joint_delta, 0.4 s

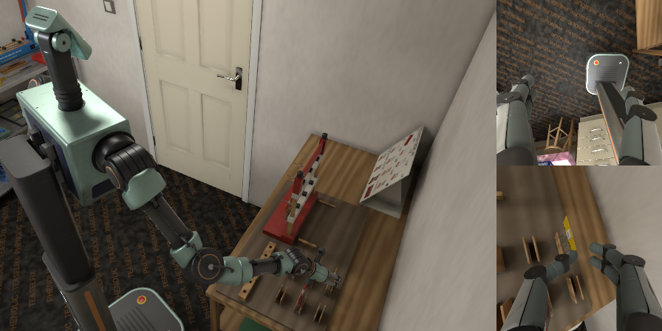R joints 3 44 61 39 -31 64, 521 -654 147, 60 -29 -74, 5 -92 40, 16, tips 0 -11 145, 12 23 147, -12 22 146. L joints -32 4 135 1 -103 89, 243 254 186, 0 5 -100, -5 -100 -4, 126, tips 0 75 145, 12 -74 147, -12 -74 147. Torso joints 916. Base. Camera -250 -943 1329, 55 51 -66, 71 -70 5

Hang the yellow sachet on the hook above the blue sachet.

R511492485496504490501t500500500i500500499m500500500 B500500500
